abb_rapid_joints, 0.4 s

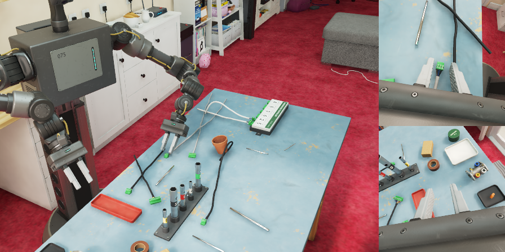R joints 111 47 -122 129 -57 -42 -17, 564 -301 200, 71 0 -71, 0 -100 0, 33. L joints 36 46 -47 112 -61 -9 -128, 459 158 37, 16 -69 -71, -98 -22 0, 32. Torso joints 737. Base. Camera 1446 -748 966, -59 62 -52, 74 68 -2
T_ROB_R: MoveAbsJ [111.1,47.3,-121.7,128.8,-57.3,-42.5,-16.7], vmax, fine, tool0;
T_ROB_R: g_MoveTo 32.8;
T_ROB_L: MoveAbsJ [35.6,46.1,-46.8,111.6,-60.9,-8.9,-127.8], vmax, fine, tool0;
T_ROB_L: g_MoveTo 31.7;
Set_torso [737.3];
Set_base [0.0,0.0,0.0];

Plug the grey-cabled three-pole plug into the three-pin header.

T_ROB_L: MoveAbsJ [35.2,45.3,-47.9,107.9,-60.4,-7.0,-132.7], vmax, fine, tool0;
